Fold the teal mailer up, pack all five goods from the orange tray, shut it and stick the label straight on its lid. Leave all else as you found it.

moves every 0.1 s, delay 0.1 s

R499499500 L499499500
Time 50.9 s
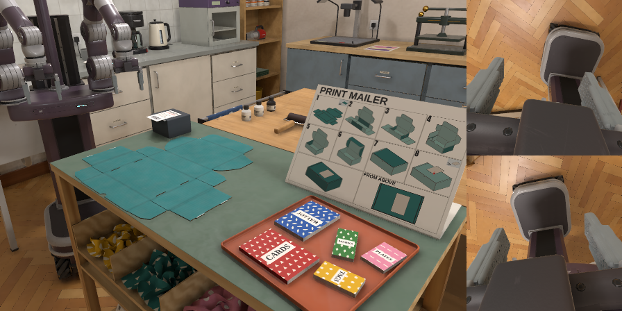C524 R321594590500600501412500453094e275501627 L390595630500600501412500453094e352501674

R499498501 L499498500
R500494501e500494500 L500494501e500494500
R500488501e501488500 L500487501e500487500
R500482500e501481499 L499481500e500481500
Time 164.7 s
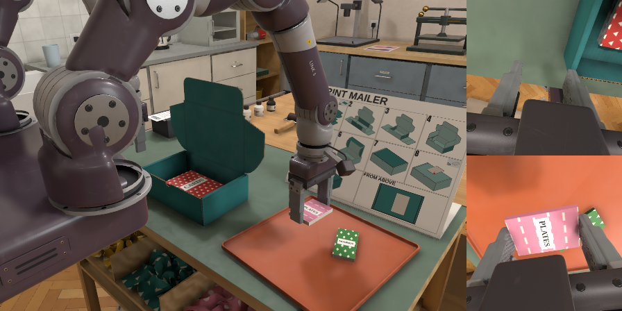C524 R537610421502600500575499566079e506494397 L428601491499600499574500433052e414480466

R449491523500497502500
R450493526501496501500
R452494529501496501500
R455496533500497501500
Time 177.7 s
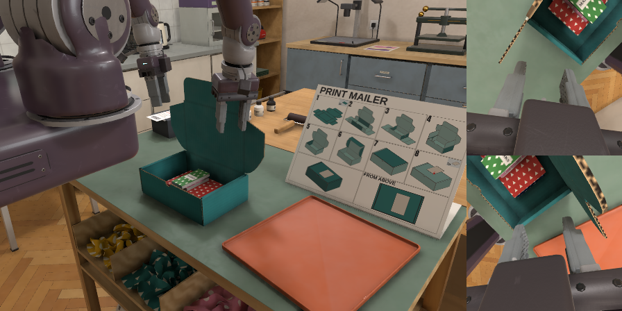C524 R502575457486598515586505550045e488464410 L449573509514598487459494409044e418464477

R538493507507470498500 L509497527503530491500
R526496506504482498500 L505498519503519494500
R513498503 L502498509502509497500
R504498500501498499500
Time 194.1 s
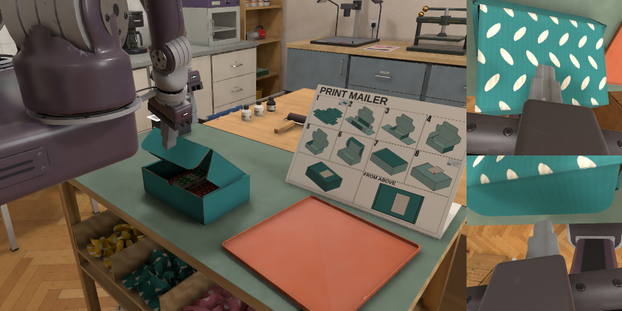C524 R462583449485594529571531436000e466462411 L471582486519597483572474435000e434467469

R501510500500501500500 L494508493500501500500
R502513500 L492511491
R503515501 L490513489500501500500
R503515501501501500500 L490513488500501500500
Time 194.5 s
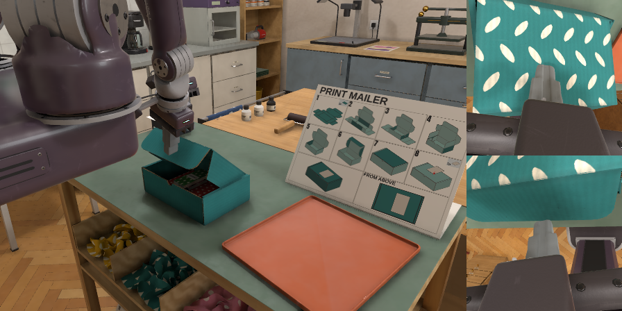C524 R462589450485595529570531435000e467468412 L468586483519597482571474434000e434470469

R502515501 L491511490
R502516500 L491510491
R502516500 L493509492
R502515502 L494509493
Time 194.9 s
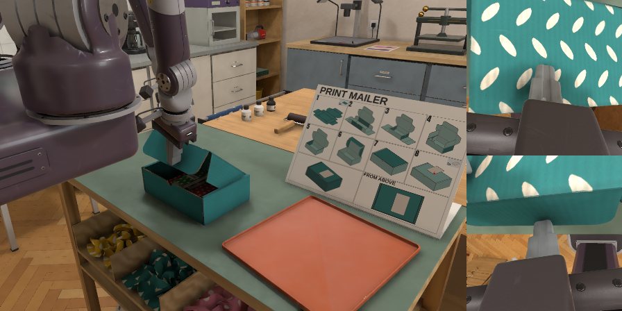C524 R463596450485594530570531435000e468474413 L465591479519597482570474434000e434472469

R503514503500501499500 L494509494
R504514503 L495509494500501500500
R504514504 L495510494
R504514503 L495510495
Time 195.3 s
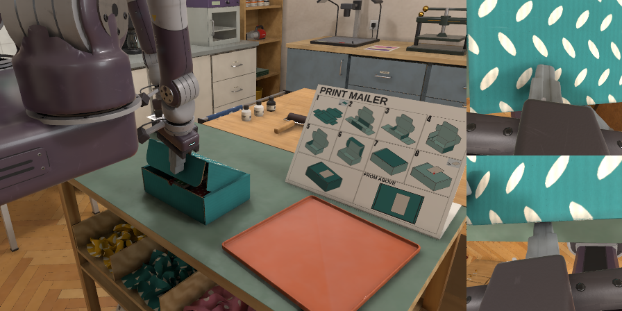C524 R465602452486595529569531435000e469481415 L463595477519597482570474433000e434475469

R503514503 L495510495
R501514501 L495510495
R499512498 L496510495
R496508493 L496509495
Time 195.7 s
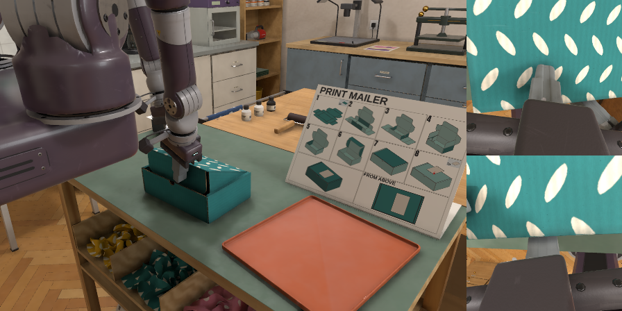C524 R465608452486595529569530435000e469487416 L462599476519597482570474433000e434478469

R494502488 L497508496
R492498483499500501500 L497509496
R495495482496499502500 L497510496
R499494483493498504500 L497512497
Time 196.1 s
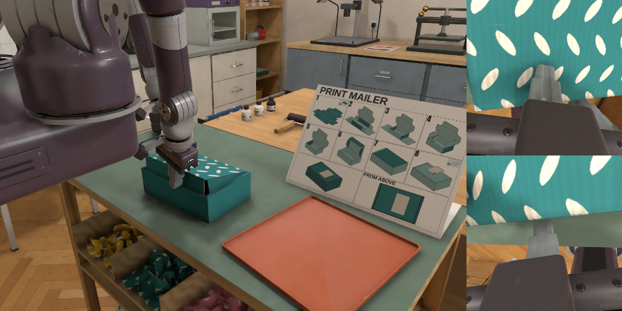C524 R463608447485595527569530434000e468486414 L461603475519597482570474433000e434482470

R504493486489497507500 L497513497
R508493488485497509500 L498512498
R511493489482497510500 L499510498
R512494489482496509500 L499508499
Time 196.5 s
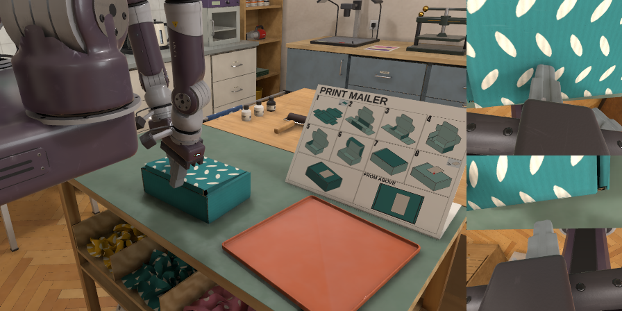C524 R466605443473596509569526432000e478481426 L460608474519597482570474433000e435486470

R513493487483497504500 L499506499
R513492486484497498500 L499504499
R513491487485497491500 L498498500
R513492488486497487500 L497491500
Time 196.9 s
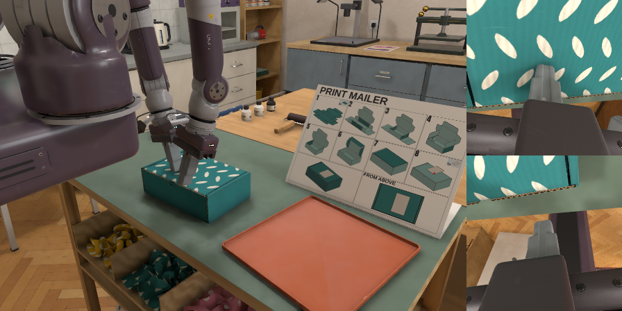C524 R471602438474595486572510431000e481479430 L460610474519597482570474433000e435488470

R513492490487498486500 L496480502
R512493492489498487500 L496473503
R508494494493498490500 L496475502
R505497496496499494500 L497482501
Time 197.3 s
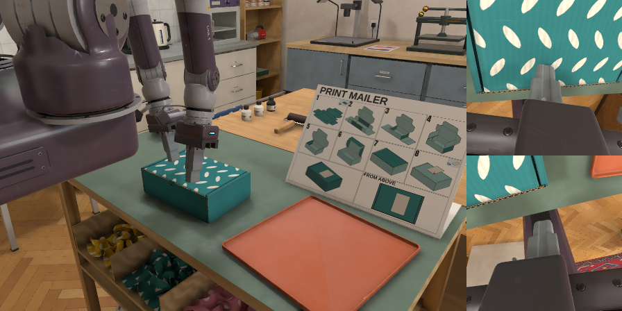C524 R476599435490595472573488433000e476477431 L458601476519597482570474433000e432479470

L499490500
R501499499499500499500
R500499499
hold
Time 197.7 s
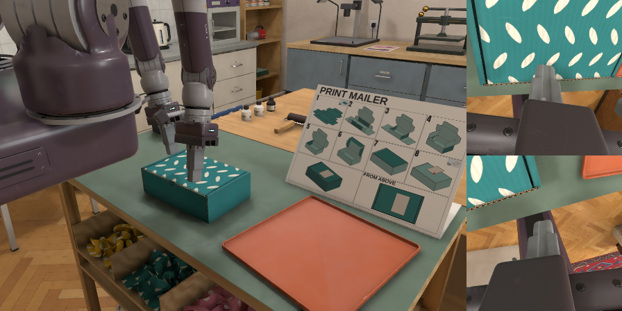C524 R476599435492595470573485434000e475478431 L458599476519597482570474433000e432477470

hold
B499506500
B497516500
B495529500
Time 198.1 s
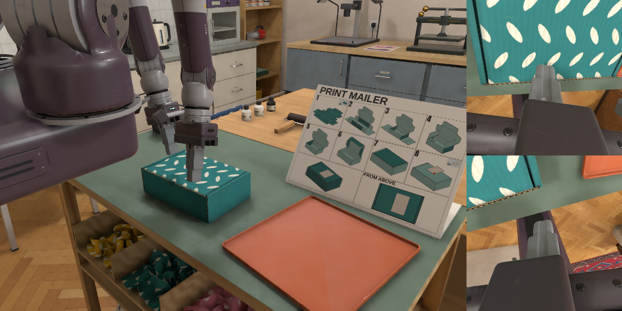C524 R476599435492595470573485434000e474478432 L458598476519597482570474433000e431477470

B494540500
B493549499
B491556499
B490563500
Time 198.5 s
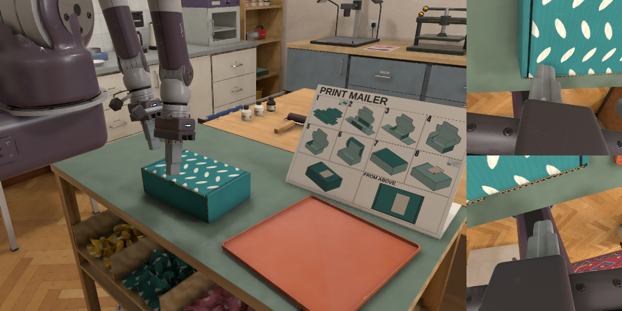C524 R458599447492595470573485434000e456477443 L440599488519597482570474433000e413477482

B489566500
B489566500
B490564499
B491561499
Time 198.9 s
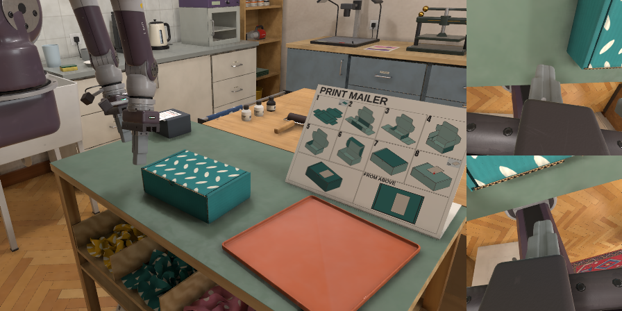C524 R437599460493595470573485433000e439477454 L419599501519596482570474433000e396477493

B491556500
B492548500
B494538500
B496527500
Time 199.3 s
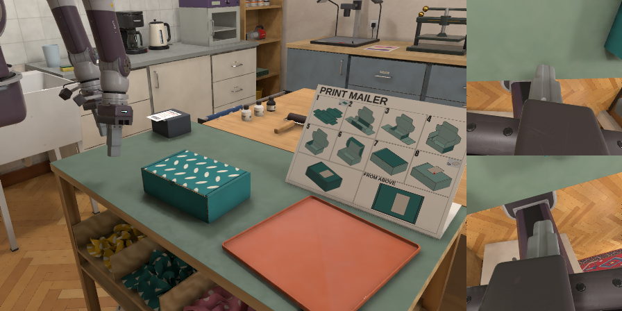C524 R418599473493595470573484433000e419478467 L400599514519596482569474433000e376477506

B498515500
hold
hold
L500499498
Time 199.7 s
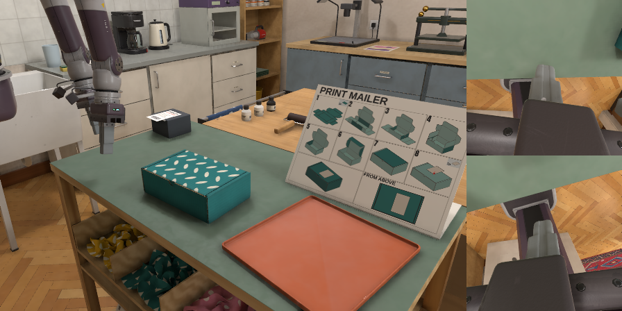C524 R414599475492595470573485433000e413478471 L396599516519597482570474433000e370477510

hold
R497499500
hold
hold
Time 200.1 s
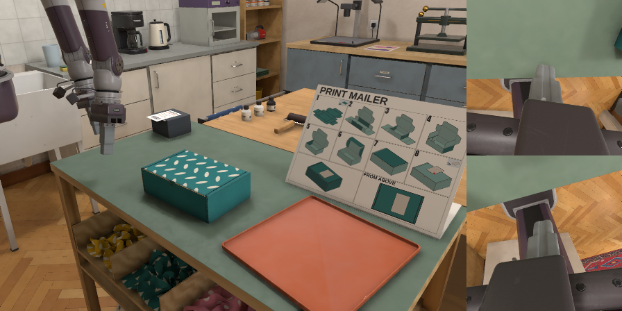C524 R414599475493595470573485433000e413478472 L396599516519597482570474433000e370477510

hold
R506499497501497501500 L502499504501499505500
R512499496502494501500 L503499512503498510500
R521500494503490502500 L506499523507496513500
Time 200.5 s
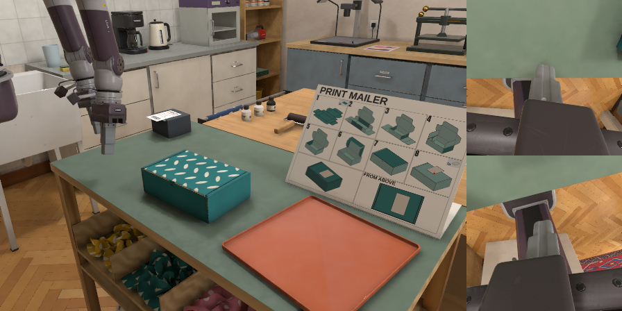C524 R416599475493595471576486436000e414477471 L396598519512598484572480434000e373477511

R529501491503486503540 L508499532511494513530
R535500489504483504540 L509498538516493504500
R537499489505481504540 L509498539521493493500
R537499489505481503539 L509498535523494483500
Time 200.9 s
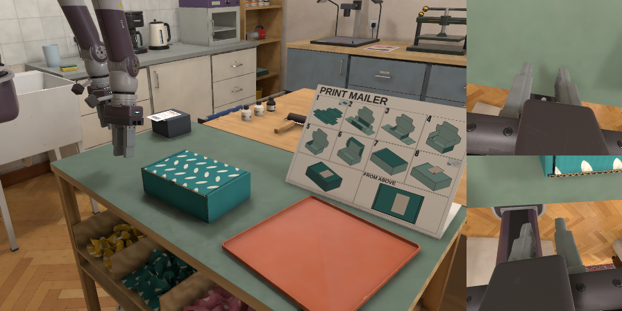C524 R428599472493596474587494452040e422477468 L399598532505600501578497438030e377477512

R537500489505481502500 L508497533525496477500
R538500490505481502500 L506497533527502478500
R539500490504480502500 L504497532528508483500
R539500490504480502500 L505497529527515491500
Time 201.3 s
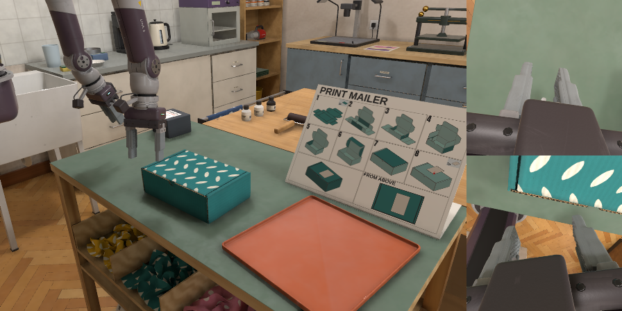C524 R445600467494598480598502481066e436477460 L403598547535586538577497436030e373481514

R539500490504481502500 L505497527527520499500
R539499490504481501500 L504498527526523506500
R538499490504481501500 L504498527525524511500
R537500490504480501500 L505499527523525515500
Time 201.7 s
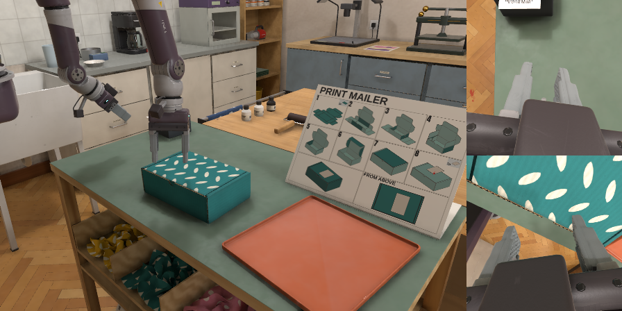C524 R461600463496599485599506509066e446478453 L406598559546572552552526419030e371488518

R538500489504480501500 L505500528523525516500
R538499489504481500500 L505500528522525516500
R538499490504481500500 L505501527523525516500
R537500490504481500500 L506504526523525516500
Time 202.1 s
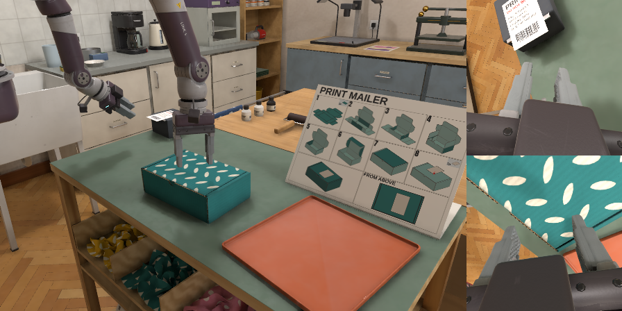C524 R475600460497599490594506534066e452480447 L408598569549566556516556419030e369492521

R537500490504480500500 L506507525522524516500
R538500490504480499500 L507511522522524516500
R537499489504481499500 L507515518521523514500
R536499489504482499500 L507517513518518511500
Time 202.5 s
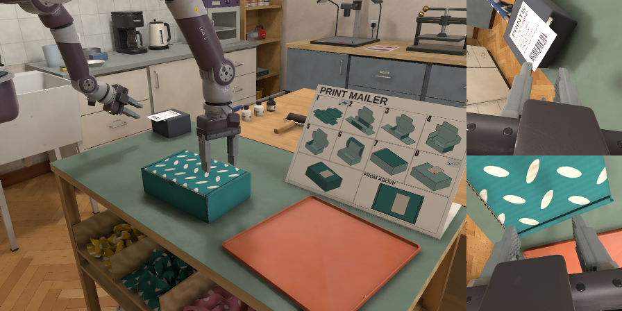C524 R491601456498600495580504559066e459484440 L412603579555561557475578442030e366501525

R532499491503483499500 L505516508513513508500
R524499493502487499500 L502510504507507505500
R515499495502492499500 L500505502503503502500
R507499497501496499500
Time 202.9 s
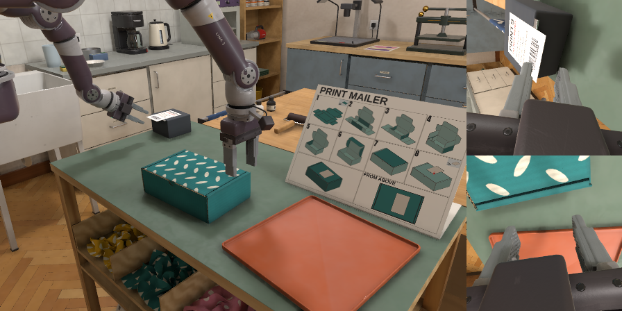C524 R504601453499600499566501575066e464489434 L414608583559558557459582460030e365511526

hold
R499499500
hold
hold
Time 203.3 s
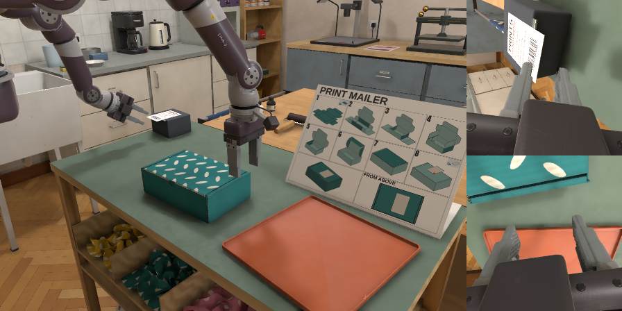C524 R505601453500600500564500577066e464490433 L414609583559557557459582460030e365512526

hold
R498499500
hold
hold
R499499500
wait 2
L501500501
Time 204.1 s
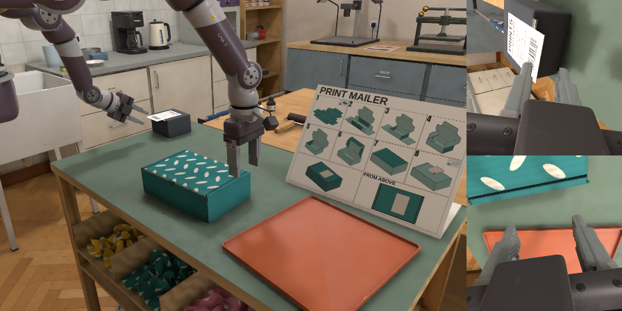C524 R505601453500600500564500577066e464490433 L414609583559557557459582460030e365512526

L504501503
L508502506
L510502508
L511502510
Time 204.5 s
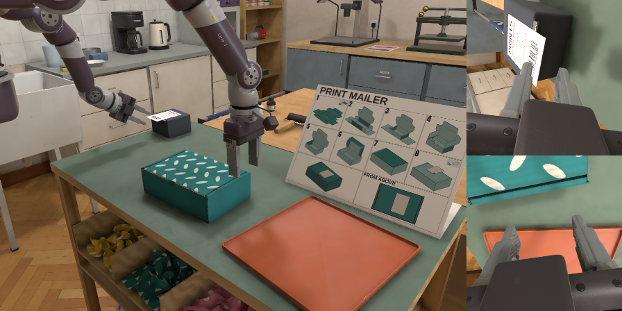C524 R505601453500600500564500577066e464490433 L416610584559557557459582460030e365514526

L512501510
L511498509
L508496507
L505496505
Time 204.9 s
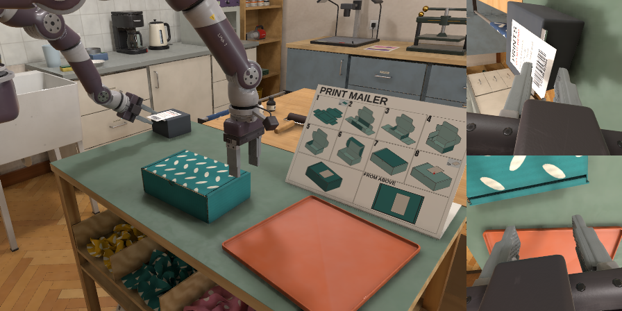C524 R505601453500600500564500577066e464490433 L421610589559557557459582460030e366518525

L503495503
L500496500
L499496499500500500470
L498496499
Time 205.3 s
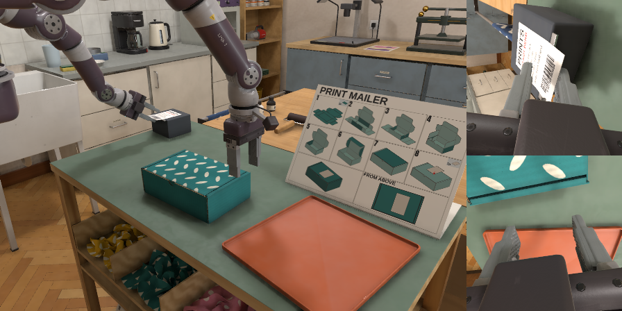C524 R505601453500600500564500577066e464490433 L423609591559557557459582460030e367519525

L499496499
hold
hold
hold
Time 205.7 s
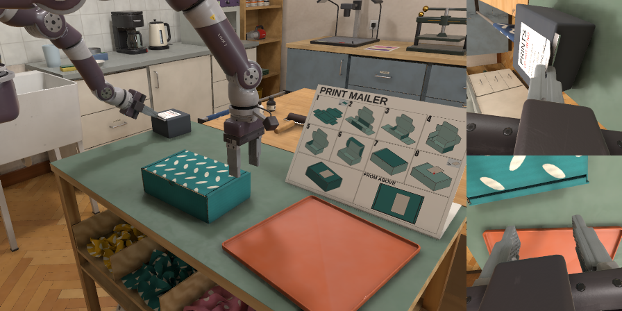C524 R505601453500600500564500577066e464490433 L423608591559557557459582460000e367517525

L498496499
L499494499
L499490500
L499486500
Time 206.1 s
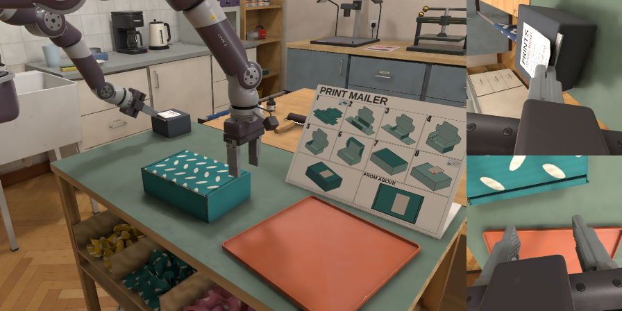C524 R505601453500600500564500577066e464490433 L423606591559557557458582460000e367515525

L500483500
L501482501
L501483501
L501483501
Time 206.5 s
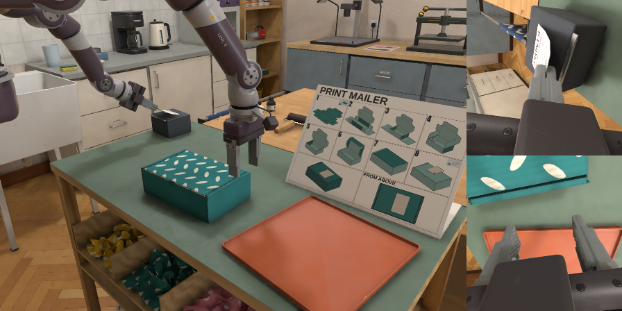C524 R505601453500600500564500577066e464490433 L424600591559558557458582460000e367509526

L500481500
L499478499
L498474499
L498474499
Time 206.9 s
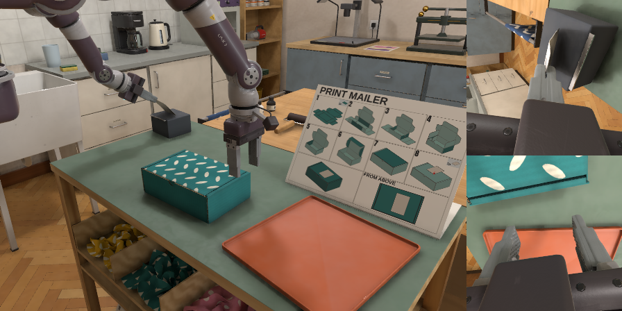C524 R505601453500600500564500577066e464490433 L424591591559557557459582460000e367500525

L498479499
L499485499
L499492499
hold
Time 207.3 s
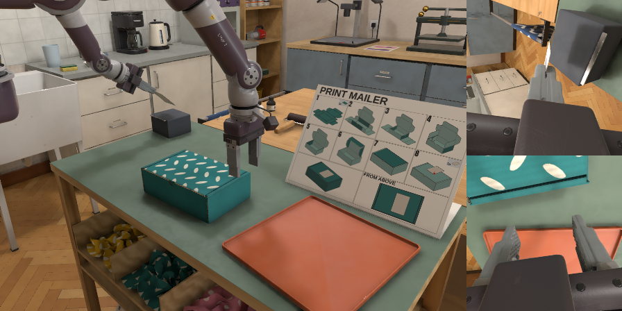C524 R505601453500600500564500577066e464490433 L423585591559557557458582460000e367495525

hold
hold
hold
L499499500
